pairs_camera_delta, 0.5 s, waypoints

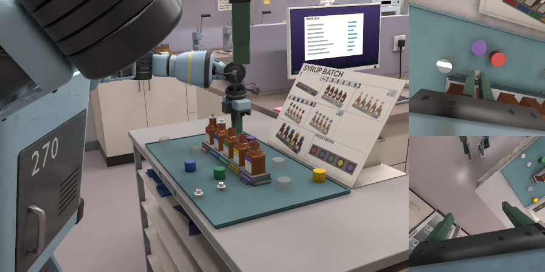R 52 -121 543, 5 95 31, 9 -31 95, 110. L 108 -7 1280, 5 95 31, 38 27 -88, 11. Base. Camera 457, -5 -95 -31

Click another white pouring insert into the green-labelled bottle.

R: position x=+0 y=+0 z=+0 | L: position x=-11 y=-107 z=-64 rotation rx=+0.0 ry=-0.1 rz=+0.1 grip=-10 | base forward=+0 left=+0 turn_left=+0.0
